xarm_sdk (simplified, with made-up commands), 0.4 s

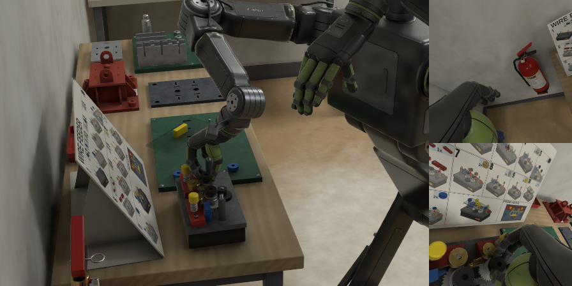R 445 -138 966, -1 1 -100, 41 -91 -2, 16, tips 15 31 124, 24 62 124, 5 63 125, -9 40 58, -21 40 53. L 403 212 1279, 0 0 -100, -100 0 0, 96, tips 15 12 123, 21 -106 124, 4 -106 125, -13 -107 122, -28 -104 102. Base. Camera 1109 1028 1766, -45 -76 -47, -85 53 -4
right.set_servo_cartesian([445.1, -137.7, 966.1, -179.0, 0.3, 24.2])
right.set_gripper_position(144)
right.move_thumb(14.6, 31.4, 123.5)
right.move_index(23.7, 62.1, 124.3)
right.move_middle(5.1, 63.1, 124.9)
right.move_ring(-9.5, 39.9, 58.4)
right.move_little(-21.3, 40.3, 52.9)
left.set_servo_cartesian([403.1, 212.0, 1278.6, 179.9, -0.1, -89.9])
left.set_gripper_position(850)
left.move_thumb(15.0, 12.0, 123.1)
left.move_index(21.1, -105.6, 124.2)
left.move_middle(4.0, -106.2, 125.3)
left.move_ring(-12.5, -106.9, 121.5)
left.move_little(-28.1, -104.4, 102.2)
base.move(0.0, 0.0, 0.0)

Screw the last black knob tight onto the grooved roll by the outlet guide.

right.set_servo_cartesian([446.4, -139.5, 966.3, -178.8, 0.7, -29.4])
right.set_gripper_position(24)
right.move_thumb(16.4, 44.4, 120.2)
right.move_index(22.4, 57.8, 123.5)
right.move_middle(6.3, 56.0, 122.7)
right.move_ring(-10.4, 41.4, 56.9)
right.move_little(-21.2, 41.1, 51.2)
left.set_servo_cartesian([403.0, 211.9, 1278.2, 179.9, -0.1, -89.9])
base.move(0.1, 0.0, 0.0)
